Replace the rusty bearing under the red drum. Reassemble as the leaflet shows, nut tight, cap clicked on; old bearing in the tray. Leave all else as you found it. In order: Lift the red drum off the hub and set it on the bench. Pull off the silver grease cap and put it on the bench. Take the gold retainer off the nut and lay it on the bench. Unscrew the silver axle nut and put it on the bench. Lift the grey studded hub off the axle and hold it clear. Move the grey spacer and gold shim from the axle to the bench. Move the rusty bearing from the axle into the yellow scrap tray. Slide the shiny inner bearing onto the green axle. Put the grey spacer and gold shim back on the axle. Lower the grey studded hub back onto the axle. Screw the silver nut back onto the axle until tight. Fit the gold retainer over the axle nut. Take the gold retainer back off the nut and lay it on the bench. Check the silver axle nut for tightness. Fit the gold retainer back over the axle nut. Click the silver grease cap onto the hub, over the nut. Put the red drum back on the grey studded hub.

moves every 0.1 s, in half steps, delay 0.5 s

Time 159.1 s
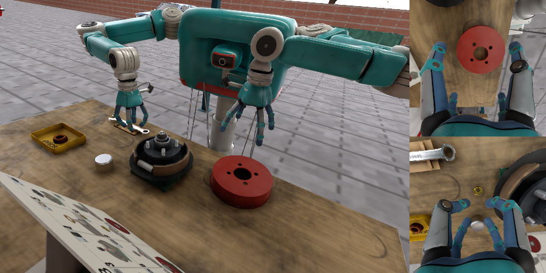C532 R450596408503600498513498401041t500473623i527500623m500527623r473500623e404535466 L540564374500600500478500597126t500573623i572500623m500428623r427500623e610515357

hold
hold
hold
R502506501
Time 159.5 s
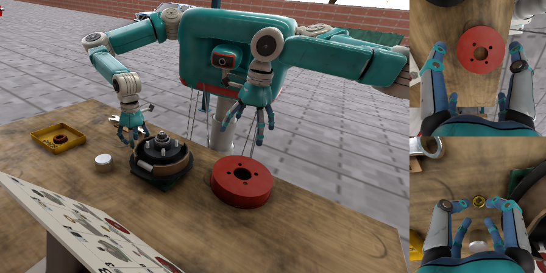C532 R450608408503600498513498401041t500473623i527500623m500527623r473500623e406541466 L540564374500600500478500597126t500573623i572500623m500428623r427500623e610515357

R503516502e502504497
R503522502
R502522501
R502520501
R502514501t500504500i496500500m500495500r504500500
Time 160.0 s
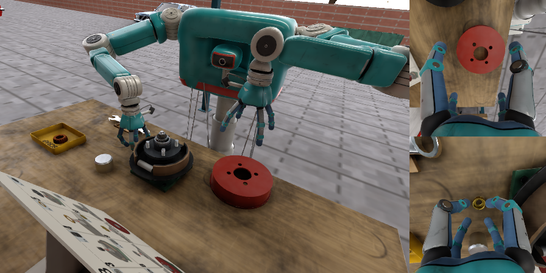C532 R450608408502600498513498401041t500473623i527500623m500527623r473500623e406542466 L540564374500600500478500597126t500573623i572500623m500428623r427500623e610515357

R501508503t500512500i488500500m500488500r512500500
Rt500504499i497500499m500497499r504500499
R502500501t500506498i492500497m500491497r509500497
Rt500509496i486500494m500485493r514500494
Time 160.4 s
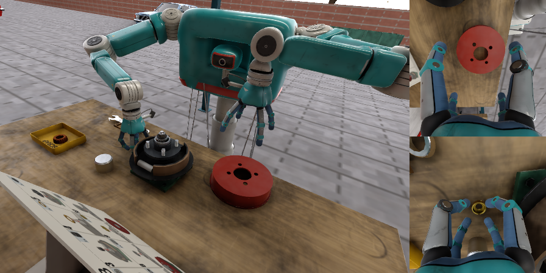C532 R451614408503600498513498401041t500473623i527500623m500527623r473500623e407544466 L540564374500600500478500597126t500573623i572500623m500428623r427500623e610515357

R500498500t500512495i483500493m500482492r517500493
Rm500484493
R499494502 Lt500496500i496500500m500505500r504500500
R498482503 L495496504501500503500t500488500i488500500m500512500r512500500
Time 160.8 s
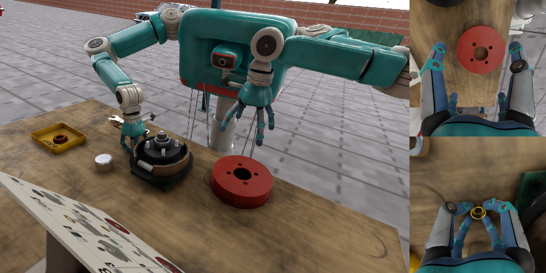C532 R451615408502600498513498401027t500480623i521500623m500521623r480500623e407544466 L540564374500600500478500597126t500573623i572500623m500428623r427500623e610515357

R498468503499500497500 L485494507504500505500i488500500m500512500r512500500
R495462507494504491500 L474490513506500512500t500491500i489500500m500511500r511500500
R493462510488510482500 L461486517510500517500t500494500i489500500m500511500r511500500
R492466512487512474500 L452484523512500521500t500494500i489500500m500512500r511500500
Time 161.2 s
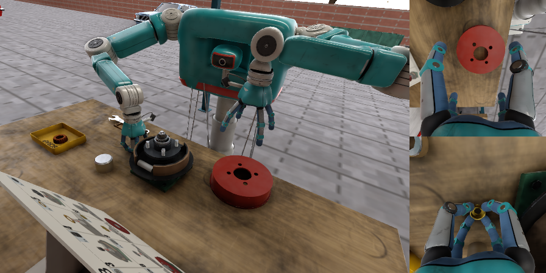C532 R451616408502600498513498401022t500482622i518500622m500518622r483500622e407544466 L540564374500600500478500597126t500573624i572500623m500428623r427500623e610515357

R492470512484512470500 L447484524514500522500t500495499i489500500m500511500r511500500
R492472509483514469500 L445484523514500522500t500494499i489500500m500511500r511500500
R493472510486514468500 L445484523514500522500t500493500i488500500m500512500r512500500
R492472512487514466500 L447484524513500524500t500491500i488500500m500512500r512500500
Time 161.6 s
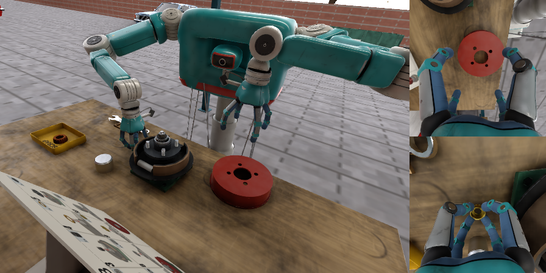C532 R450609409509599493510493401022t500482622i518500622m500518622r483500622e404541471 L535562376492600505478493597101t500559624i556500623m500444623r443500623e609517357

R492472512487512466500 L447486524513500524500t500491500i488500500m500512500r512500500
R492472509487512466500 L447486524514500522500t500491500i495500500m500505500r505500500
R492472509487512466500 L447490524514500522500t500488500i494500500m500506500r506500500
R494472508488512468500 L445494523513500524500t500488500r504500500
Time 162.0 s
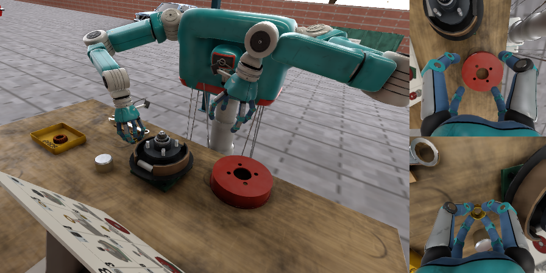C532 R448603411528594482498482402022t500482622i518500622m500518622r483500622e399539485 L524559381478597514480482596083t500552623i545500623m500456623r455500623e604520357

R496472509490512466500 L445496523513500524500t500497499i492500498m500507498r508500498
R497472508490510466500 L447498524514500522500t500489496i480500493m500519493r520500493
R497472505491508464500 L447502524514500522500t500496499i496500499m500504499r505500499
R499472504491508464500 L447506524514500522500t500490498i491500497m500509497r509500497
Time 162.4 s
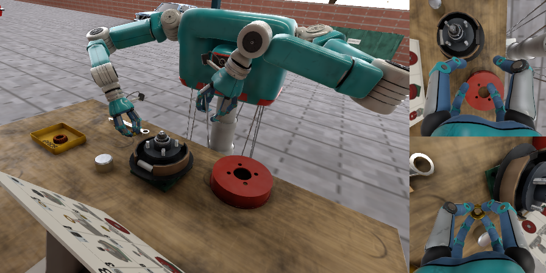C532 R447597412548583470484475405022t500482622i518500622m500518622r483500622e398538497 L512557386463590524484469594061t500541623i534500624m500467623r466500624e599525357

R499472504491508464500 L448508522513498524500t500502502i510500503m500490503r490500503
R501472506491508464500 L447510524513498524500
R499472504493508464500 L447512524514500522500m500491503
R499472504493506464500 L447514524514500522500
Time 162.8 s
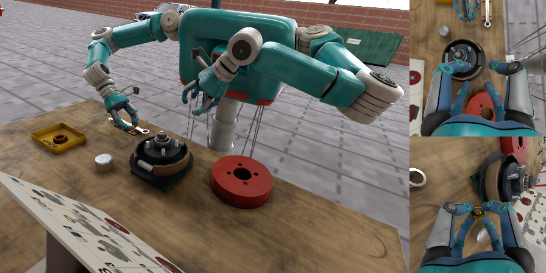C532 R446590414566563459468473409022t500482622i518500622m500518622r483500622e399540505 L498557392447578534491456589034t500528621i520500620m500480620r480500620e594533358

R499474504492504463500 L447516524513500524500
R502474504492504463500e519534511 L447518524513500524500
R502472504493502464500e524540507 L447518524514500522500
R502470504493502464500e537558506 L445516523514500522500
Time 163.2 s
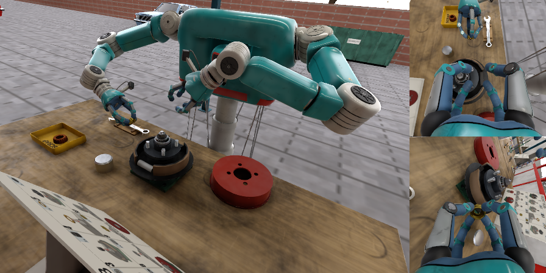C532 R446585414576544452458477412022t500482622i518500622m500518622r483500622e402547511 L487559396436566540498447585042t500529623i527500622m500473622r473500622e589543362

R502472504493502464500e547568506 L445516523513500524500
R501472503493500464500e546562500 L447516524513498524500
R501474503493500464500e542554495 L450514526514498522500
R502480504495500472500e535542495 L452512527512500521500
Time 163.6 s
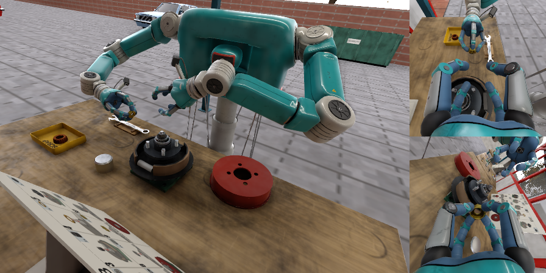C532 R446579415583519447449485415022t500482622i518500622m500518622r483500622e406555514 L475562401427550546508439579045t500529623i529500623m500471623r471500623e583553368

R501486503497498483500e525528495 L457508526511500520500
R501492503498498492500 L469504520508498513500
R502496501 L482502512506500509500
hold
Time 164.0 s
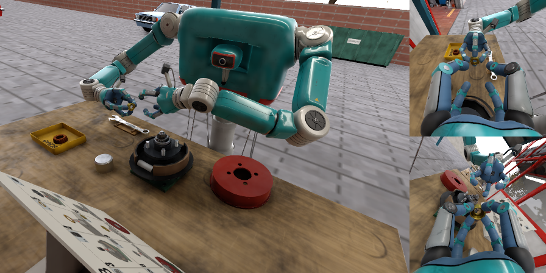C532 R446573415584494447447495416022t500482622i518500622m500518622r483500622e416568515 L463566406420532550519433572045t500529623i529500623m500471623r471500623e576563377

hold
hold
L501498503
hold
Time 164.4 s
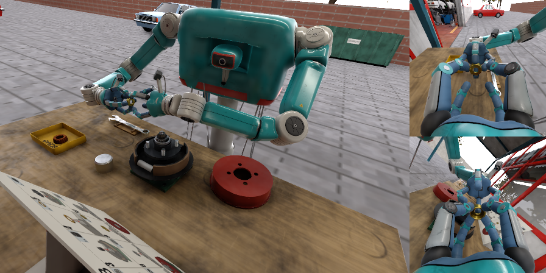C532 R446570416584483448447500415022t500482622i518500622m500518622r483500622e419571514 L455568411417517553527431567045t500529623i529500623m500471623r471500623e571569385

hold
hold
hold
hold
L500498500
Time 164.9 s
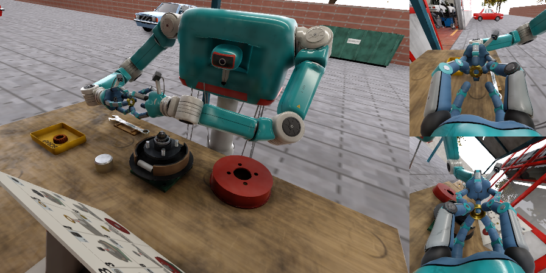C532 R446570416584483448447500415022t500482622i518500622m500518622r483500622e419571514 L455568411417517553528431566045t500529623i529500623m500471623r471500623e570569386

hold
Rt500510496i485499493r515499492
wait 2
L493502503t500498499i498500499m500503499r502500499
L485506504t500492498i490500497m500511497r510500497
L480508508t500498500i497500500m500504499r503500500
L480506511t500493498i489500497m500511496r511500497
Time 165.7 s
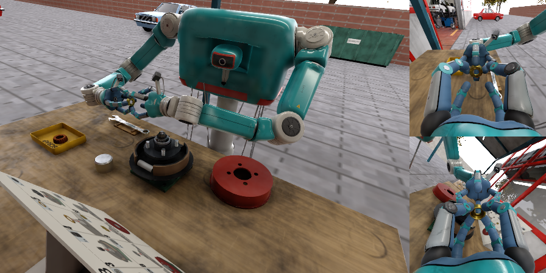C532 R446570416584483448447500415022t500482622i518500622m500518622r483500622e419571514 L454568411417517553528431566045t500529623i529500623m500471623r471500623e570569386

L485502511t500503501i503500502m500496502r497500502
L490500508t500503501
L495498504i506500502
hold
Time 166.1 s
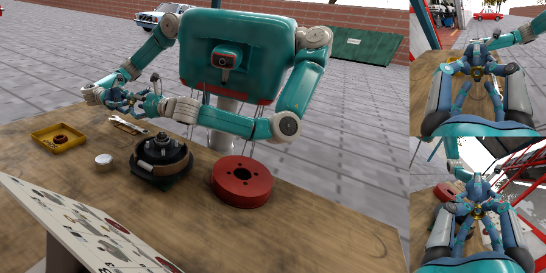C532 R446570416584483448447500415022t500482623i518500622m500518622r483500622e419571514 L451570412417517553528430566034t500525622i524500622m500477622r476500622e568569387

hold
Rt500510495i485499493m500485493r515499493 Lm500499500
hold
hold
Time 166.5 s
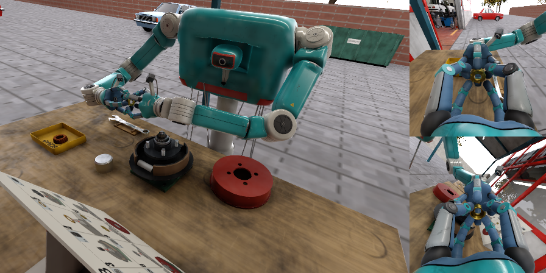C532 R446570416584483448447500415022t500482623i518500622m500518622r483500622e419571514 L449570413417517553528431566039t500527623i526500623m500474623r474500623e565569389

Ri485499493r515499493 Lt500492500i492500500m500509500r509500500
Ri485499493r515499492 Lt500488500i488500500m500512500r511500500
Ri485499493r515499492 Lt500495500i495500500m500505499r504500499
Ri485499493r515499492 L503498499t500495498i492500497m500508497r508500497
Ri485499493r515499493 Lt500492496i488500494m500513494r513500494
Ri485499493r515499493 L500498500t500489494i484500492m500516492r517500492
Ri485499493r515499493 Li485500493
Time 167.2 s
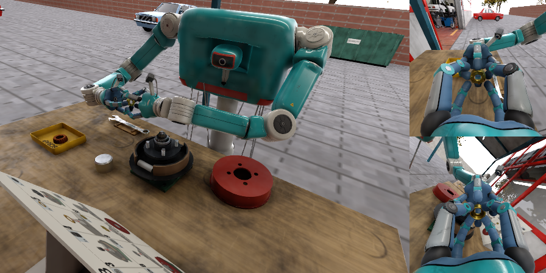C532 R446570416584483448447500415022t500482622i518500622m500518622r483500622e419571514 L449570413417517553528430566029t500521623i522500623m500479624r479500624e565569389

Ri485499493r515499492 Lt500490495m500514493r515500493
Ri485499493r515499492
Ri485499493r515499492
Ri485499493r515499493
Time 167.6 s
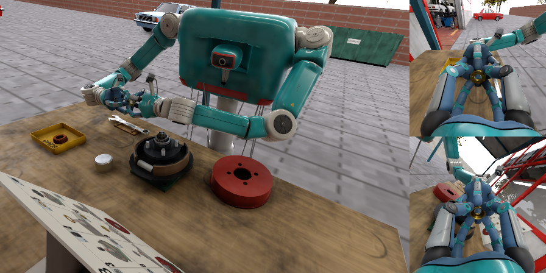C532 R446570416584483448447500415022t500482622i518500622m500518622r483500622e419571514 L449570413417517553528430566023t500519623i518500622m500482623r482500623e565569389

Ri485499493r515499493
Ri485499493r515499493
Rt500505498i492499497m500492497r508499497
Rt500499500i500500501m500499500r501500500
Rt500498500i501500500m500501500r499500500
Rt500497500i502500500m500502500r498500500
Rt500497499i503500499m500503499r497500499
Rt500497499i504500499m500503499r497500499
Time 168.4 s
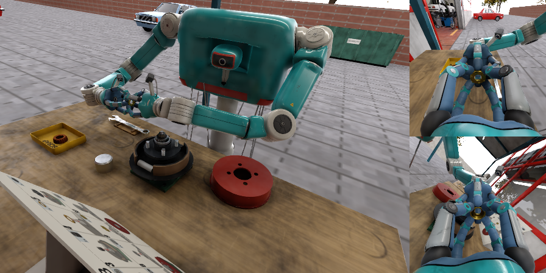C532 R446570416584483448447500415023t500482622i518500622m500518623r482500622e419571514 L449570413417517553528430566022t500519622i518500622m500483622r482500622e565569389

Rt500498500i502500500
Rt500498500i502500500m500503500r497500500
Rt500498501i502500501r497500501
Rm500502501 Li486501493r515501493
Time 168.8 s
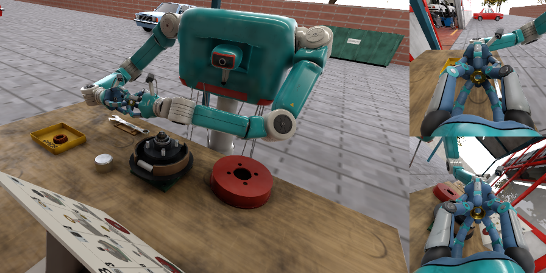C532 R446570416584483448447500415028t500479623i520500623m500520623r480500623e419571514 L449570413417517553528430566022t500518622i518500622m500483622r482500622e565569389

Li486501493r515501493
Ri501500500 Li486501493r515501493
Ri501500500 Li486501493r515501493
R494498505t500491500i509500500m500508500r491500500 L509496497i486502493r515502493
R479502512t500485500i515500500m500515500r485500500e508508506 L524492487499500497500i486502493r515502493
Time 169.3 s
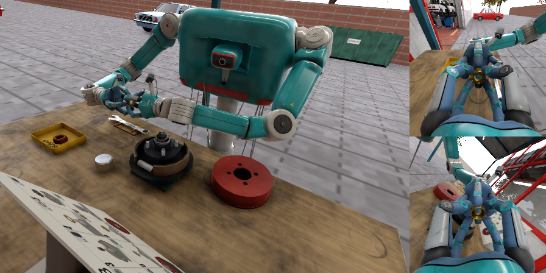C532 R446570416584483448447500415036t500475623i524500623m500525623r476500623e419571514 L449570413417517553528430566022t500518622i518500622m500483622r482500622e565569389

R472506509502502508500e504504501 L532490478500498490500i486502494r515502493
R476508493506502523500 L532490476499498477500i486502494r515502493
R480508479506500533500 L528492478498496467500i486502493r515502493
R484510474507500536500 L525492478496494463500i486502493r515502493
R488510472509500536500 L522492479496494463500i486502493r515502493
R488508472509498536500 L521492480496492463500i486502493r515502493
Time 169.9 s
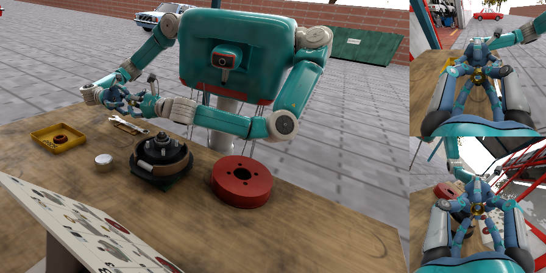C532 R442571417584485447446499416060t500463623i536500623m500536623r464500623e420572514 L453569410417520552525430567022t500518622i518500622m500483622r482500622e569568385

R488510472508498537500 L521492480496490463500i486502493r515502493
R488510472508496537500 L521492480496490463500i486502493r515502493
R489508470508496535500 L520492482496490463500i486502493r515502493
R487508469508496535500 L521492480495488465500i486502493r515502493
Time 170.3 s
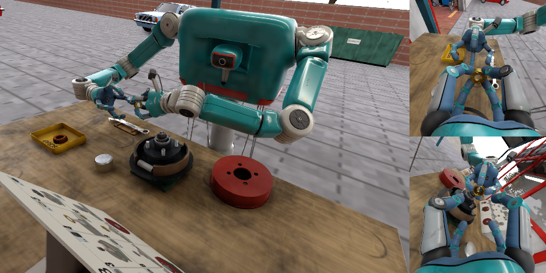C532 R439574412584510447448491415066t500460623i539500623m500540623r461500623e413565510 L459569405423541548504427569022t500518622i518500622m500483622r482500622e571556374

R488510472509496536500 L521492480495488465500i486502493r515502493
R488510472509494536500 L520492482492488465500i486502493m500513494r515502493
R491508472509492536500 L520492482492486465500i486503493r515503493
R489508470509492536500 L521492480492486465500i486503493r515503493
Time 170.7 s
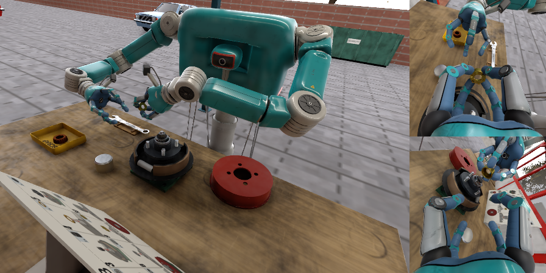C532 R436578405579535450453482413066t500460623i540500623m500540623r461500623e407558503 L463568400434562541479432570022t500518622i518500622m500483622r482500622e569545368

R489510470510494534500 L521492480491484467500i486503493r515503493
R491510472510492534500 L520492482490484469500i486503493r515503493
R492510473512490535500 L519494484488484468500i486503493r515503493
R494514477513490534500 L519496484488484468500i486503493r515503493
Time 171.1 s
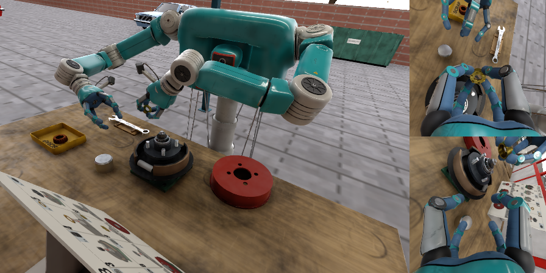C532 R433581400571555456461478410066t500460623i540500623m500540623r461500623e403552494 L467567396446577533459441570022t500518622i518500622m500483622r482500622e565534366

R499520480512490532500 L520502485487484469500i486503493r515503493
R503524482512490532500e506480453 L518510488487482469500i486503493r515503493
R506524485513490534500 L517514490486482471500t500490495i486503493r515503493
R507526486513490534500 L515514489483482471500i486503493r515503493
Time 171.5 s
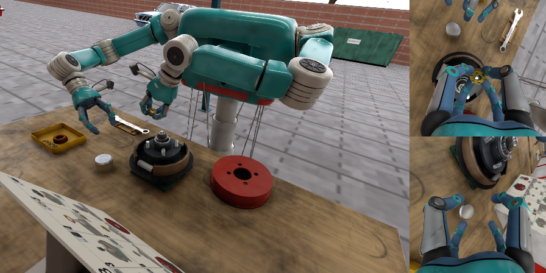C532 R430584393554577466474477406066t500460623i540500623m500540623r461500623e402546483 L472566391466592521436461566022t500518622i518500622m500483622r482500622e561525366

R509528487514488532500 L514512490485484475500i486503493r515503493
R509528487516488530500 L511510495490490483500i486503493r515503493
R509528487516488530500 L507504497494494491500i486503493r515503493
R507528486517488531500 Li486503493r515503493
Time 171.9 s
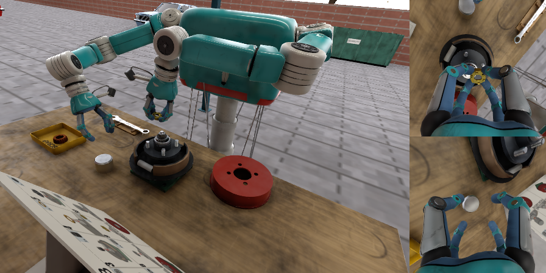C532 R430590388536591478487481403066t500460623i540500623m500540623r461500623e404542473 L476569388486599509421483560022t500518622i518500622m500483622r482500622e555519369

R507522490513490526500 Li486503493r515503493
R505514493509494518500 Li486503493r515503493
R502508497506496512500 L501498503i486503493m499513494r515503493
Li486503493m499513494r515503493
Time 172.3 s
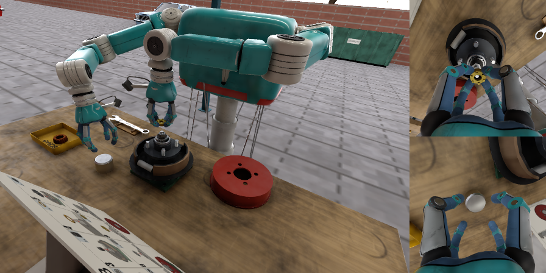C532 R431597386515598491499491400066t500460623i540500623m500540623r461500623e408541461 L479571386499600500415499553022t500518622i518500622m500482622r482500622e550517372

Li486503493m499513494r515503493
Li486503493m499513494r515503493
Li486503493m499513494r515503493
Li486503492m499513494r515503492
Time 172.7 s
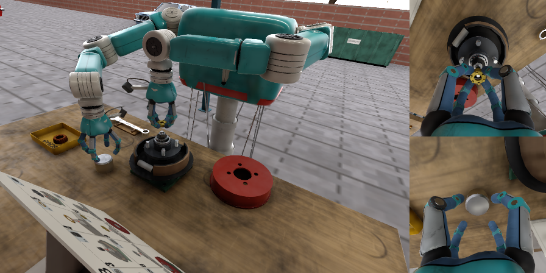C532 R432601384501600499505499400066t500460623i540500623m500540623r461500623e413540454 L479571386499600500415499553022t500518622i518500622m500482622r482500622e550517372

Li486503492m499513494r515503492
Li486503493m499513494r515503492
Li486503493r515503493
R502502501 L502506501i486503493r515503493
R502512501 L502520501i486503493r515503493
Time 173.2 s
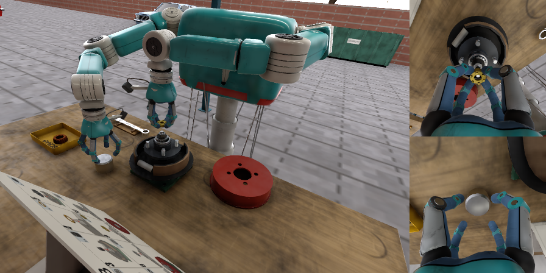C532 R432602384500600500505500400066t500460623i540500623m500540623r461500623e413540453 L479572386499600500415499553022t500518622i518500622m500482623r482500622e550517372

R502524501 L501528503i486503493r515503492
R500536500 L501526503i486503493r515503492
R502538501 L501516503i486503493m499512494r515503492
R502528501 L501506503i486503493m499512494r515503493
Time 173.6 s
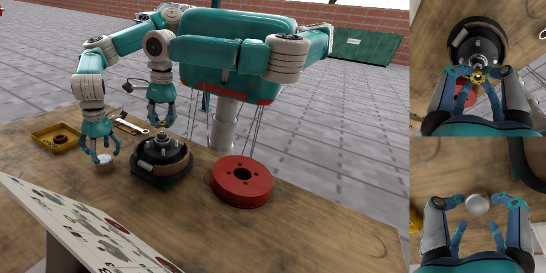C532 R432602384500600500505500400066t500460623i540500623m500540623r461500623e413540453 L479572386499600500415499553022t500518622i518500622m500482623r482500622e550517372

R502514501t500508500i492500500m500491500r508500500 Lt500490495i486503493r515503493
R501506503t500512500i488500500m500488500r512500500 Li486503493r515503493
Rt500511500i488500500m500488500r511500500 Li486503493m499513494r515503492
R502498501t500506498i490500497m500490497r510500497 Li486503493m499513494r515503492
